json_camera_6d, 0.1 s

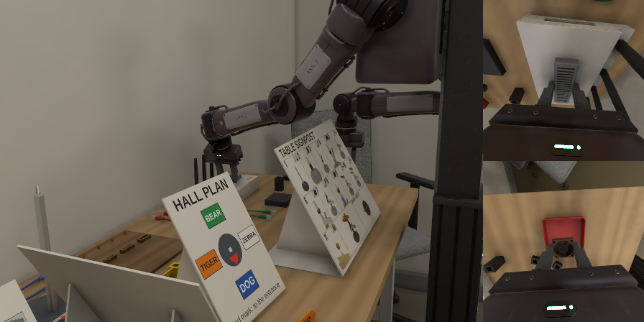R 336 22 1586, 3 97 24, 92 7 -38, 39. L -40 53 1574, 17 79 58, -92 -8 38, 35. Base. Camera 484, -3 -97 -24
{"right": {"position": [0.336, 0.022, 1.586], "rotation": [0.388, -0.228, 0.893, 0.921, 0.067, -0.383], "gripper": 0.039}, "left": {"position": [-0.040, 0.053, 1.574], "rotation": [-0.348, 0.602, -0.719, -0.922, -0.080, 0.380], "gripper": 0.035}, "base": [0.000, 0.000, 0.000]}

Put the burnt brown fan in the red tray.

{"right": {"position": [0.336, 0.022, 1.586], "rotation": [0.388, -0.228, 0.893, 0.921, 0.067, -0.383], "gripper": 0.029}, "left": {"position": [-0.040, 0.053, 1.573], "rotation": [-0.348, 0.601, -0.720, -0.922, -0.078, 0.380], "gripper": 0.051}, "base": [0.000, 0.000, 0.000]}
